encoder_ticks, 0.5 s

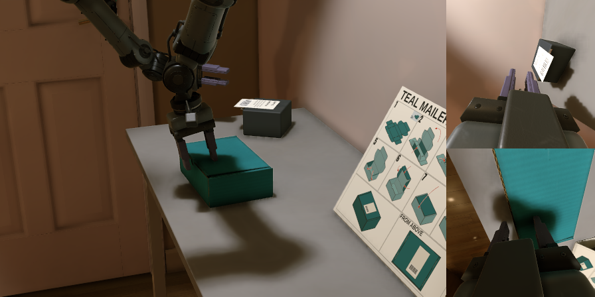R joints 59 13 -120 88 -47 -38 69, 336 -53 81, 17 0 -98, 98 2 17, 55. L joints 15 36 -47 39 12 57 -44, 528 369 148, 80 -60 -8, -7 5 -100, 24. Torso joints 728. Base. Camera -63 -1580 706, 27 90 -36, 95 -30 -4
2723,2198,683,3046,1511,1618,2837,55,2216,2461,1511,2495,2183,2700,1552,24,728,0,0,2048

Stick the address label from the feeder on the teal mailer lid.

2761,2217,709,3119,1438,1623,2896,54,2203,2480,1512,2536,2189,2678,1560,24,685,0,0,2048
